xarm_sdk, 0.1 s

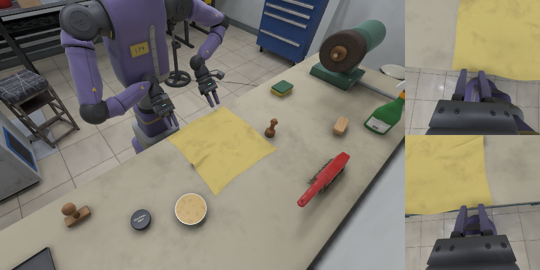R 240 -21 853, 71 0 -71, 0 -100 0, 21. L 243 192 854, 66 0 -75, 0 -100 0, 21. Camera 727 -277 1414, -51 42 -75, 63 77 1
right.set_servo_cartesian([239.7, -20.8, 852.8, -180.0, -45.2, 0.0])
right.set_gripper_position(259)
left.set_servo_cartesian([242.7, 192.2, 854.3, -179.8, -41.1, -0.1])
left.set_gripper_position(263)

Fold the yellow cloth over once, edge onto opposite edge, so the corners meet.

right.set_servo_cartesian([252.4, -20.0, 841.0, -180.7, -45.1, 1.0])
left.set_servo_cartesian([254.9, 192.2, 842.0, -180.0, -40.7, 0.1])
